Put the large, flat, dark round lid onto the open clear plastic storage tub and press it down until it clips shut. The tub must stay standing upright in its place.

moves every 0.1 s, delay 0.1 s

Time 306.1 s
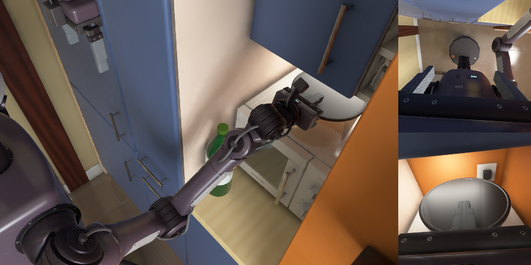C550 R579652407576523561563500422000e478704346 L444605389500600500566500425110e368584411

R470493483507505491500
R462499479508505489500
R470506483508503489500
R485510490507501490500
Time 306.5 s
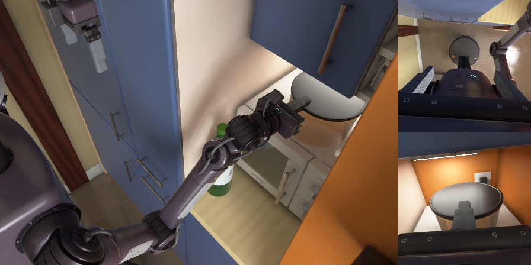C550 R565650400582505558558500418000e467716337 L443605388500600500566500425110e367583411

R496512498504500494500
R502511502
R506507504
R506502504
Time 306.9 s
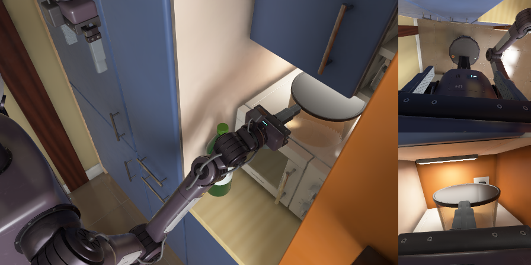C550 R565655399582497557557500418000e463719335 L444605389500600500566500425110e368583411

R504500503
R503499502
hold
hold
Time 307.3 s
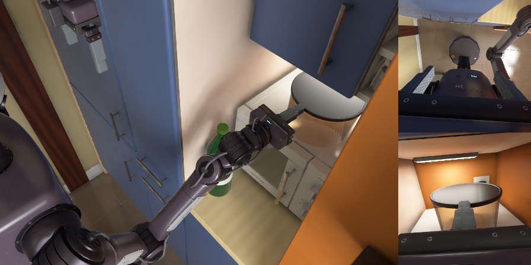C550 R567655401582497557557500418000e464718335 L444605388500600500566500425110e367583410

hold
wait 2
R499500500
hold
hold
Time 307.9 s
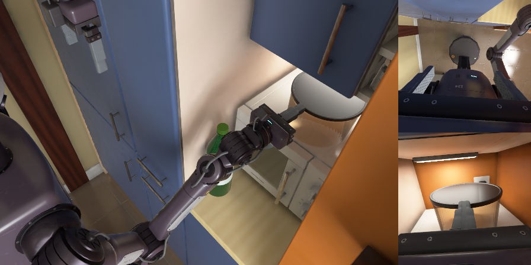C550 R567656401582497557557500418000e464718335 L444605388500600500566500425110e367583411

hold
R496498498
R493495496
R493489496498500503500
R495485498496500506500
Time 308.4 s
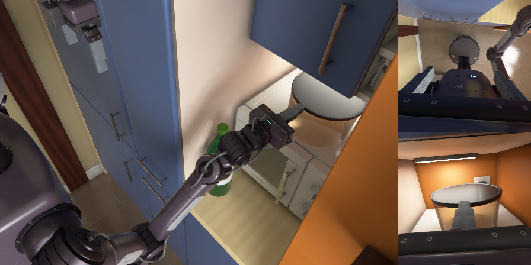C550 R566654400582498557557500418000e465718336 L444605388500600500566500425110e367583411

R505488511495499507500
R515495527494497507500
R520498537493497508500
R521500541493497509500
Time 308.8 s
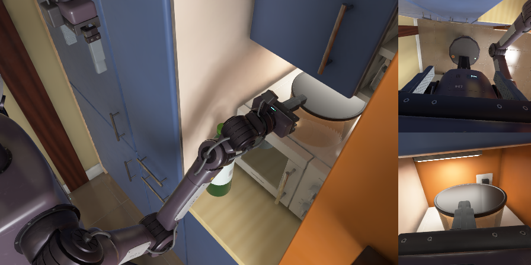C550 R570650408580511559560500420000e475708343 L444605388500600500566500425110e367583410

R521501541494497508500
R519501539495497507500
R517501531496498505500
R515501522498499503500
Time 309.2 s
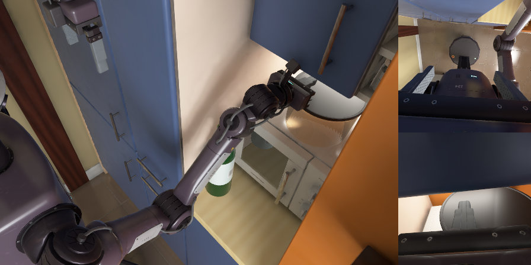C550 R580651426575526561563500422000e484693350 L444605389500600500566500425110e367583410

R510502513
R505502507500500500500
R502505502499500501500
R501507500
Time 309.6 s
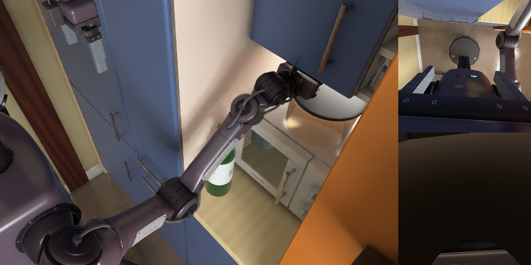C550 R585652431574528561563500423000e485688352 L444605388500600500566500425110e367583410

R501508500499500501500
R501511500498500502500
R502515501498500503500
R503519501497500504500
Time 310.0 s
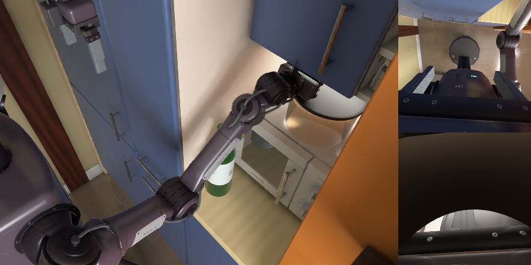C550 R585653431574529560563500423000e486688352 L443605388500600500566500425110e367583410

R504523502
R505525502496500505500
R504525501
hold
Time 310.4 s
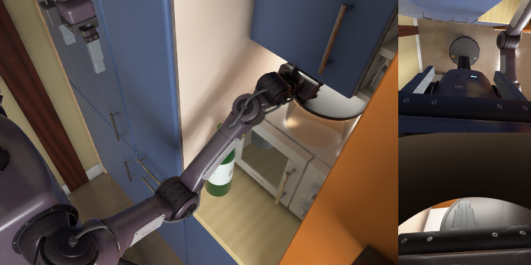C550 R585654432574530560563500423000e486687352 L443605388500600500566500425110e368583411

hold
hold
hold
hold
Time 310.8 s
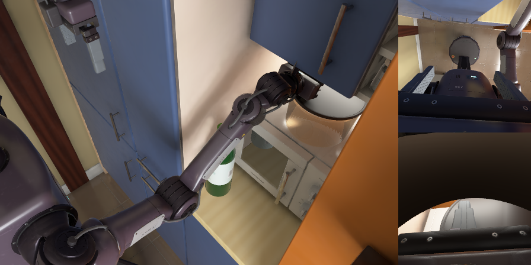C550 R586654432574529560563500422000e486687352 L443605388500600500566500425110e368583411

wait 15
R502526500
R501528501
R498529502495500507500
R494531501495500507500
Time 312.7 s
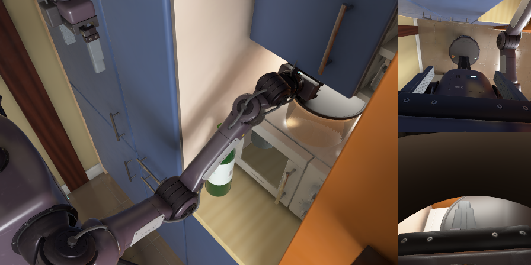C550 R585654432574529560563500422000e486688352 L443605388500600500566500425110e368583411

R492532499
R492533497
R493534496
R494534494
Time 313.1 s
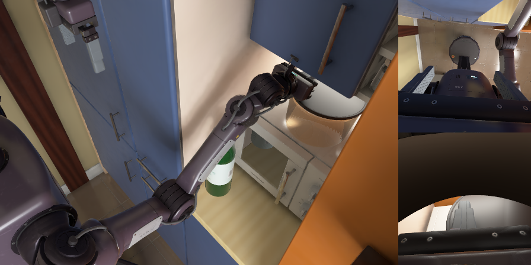C550 R580653431575528561563500422000e484692351 L442605388500600500566500425110e368583411

R495535494
R497535494
R499535495
R501536496
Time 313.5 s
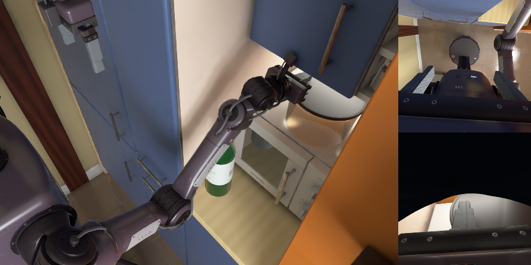C550 R576653428575527561563500422000e482695350 L442605388500600500566500425110e368583411

R503536498
hold
R505536500
hold
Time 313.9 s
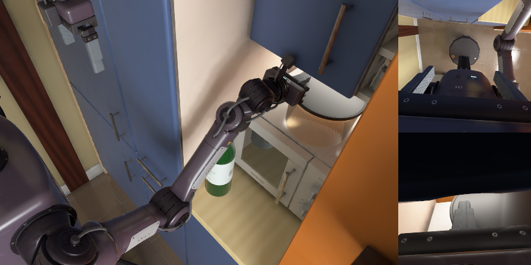C550 R575653427575527561563500422000e482696349 L442605388500600500566500425110e368583411

hold
hold
hold
R506536501
R503535498
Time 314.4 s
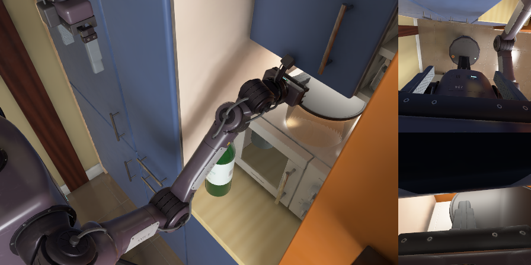C550 R575653426575527561563500422000e482696349 L442605388500600500566500425110e368583411

R501535494
R500535491
R500535491
R502535491
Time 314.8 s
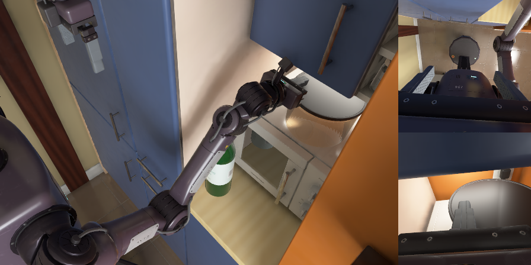C550 R572653422575527561563500422000e481699348 L442605388500600500566500425110e368583411

R504535492
R505535493
R505535493
R506535492
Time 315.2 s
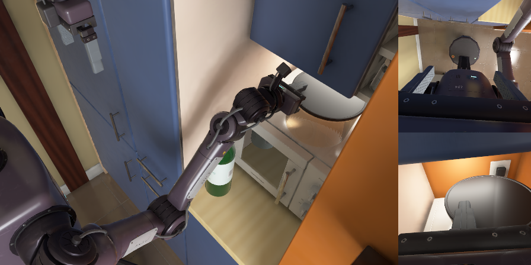C550 R571653418575527561563500422000e480701346 L442605388500600500566500425110e368583411

R507535492
R508534492
R509534492
R510535492
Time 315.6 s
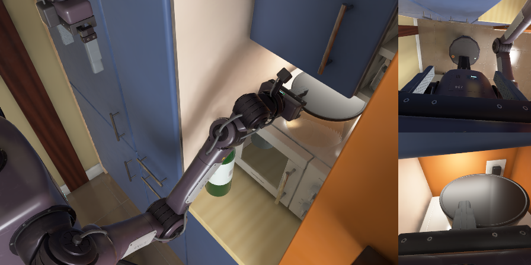C550 R571653413575527560563500422000e479703345 L442605388500600500566500425110e368583411

R509535494
R508534498
hold
hold
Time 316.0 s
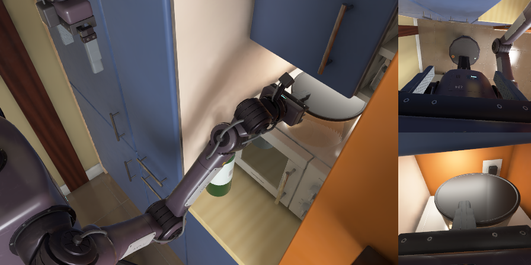C550 R571653410575527560563499422000e479704345 L442605388500600500566500425110e368583411

R508532504
R506524503496500506500
R503514501498500504500
R501504500500500501500
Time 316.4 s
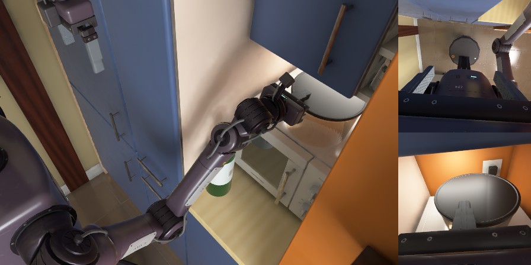C550 R572653410575527560563500422000e478704345 L443605388500600500566500425110e368584411

R498494499501499496500
R495487495498497488500
R493482490492495479500
R495485490480492472500
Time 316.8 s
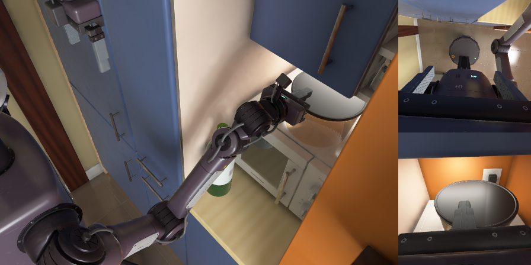C550 R572649409576516563565484425000e477707343 L444605389500600500566500425110e367584411

R499492493469491468500
R504498496464491466500
R507501498463491467500
R507502499463492468500e527491471
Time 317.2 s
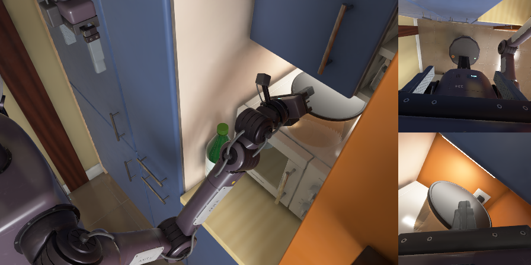C550 R573647407574512566548422460000e487706330 L444605388500600500566500425110e367583411

R506502499464493469500e526488471
R506504500469494474500e522487475
R505505501477496481500
R502504501487498490500
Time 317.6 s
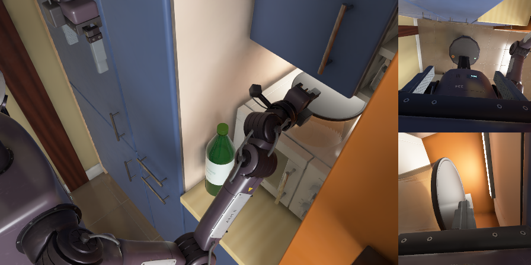C550 R576648407574515566514401507000e496701319 L444605388500600500566500425110e367583411

hold
hold
hold
R502504503499499502500
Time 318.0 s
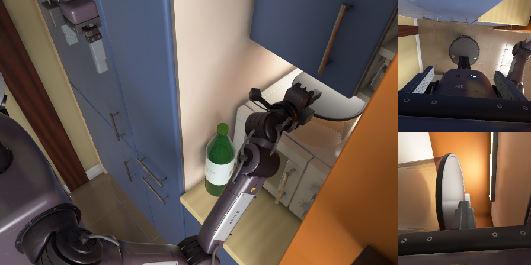C550 R577649407574516566512401510000e497701318 L444605388500600500566500425110e367583411

R504509505497499504500
R502509504
R499507501499500501500
R495505498
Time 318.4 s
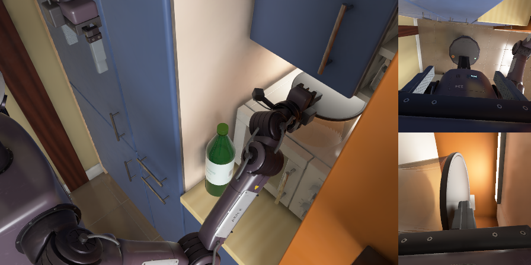C550 R579653409572520566515402513000e497700320 L444605388500600500566500425110e367583411

R492504495
R488505493
R485505491
R485505490
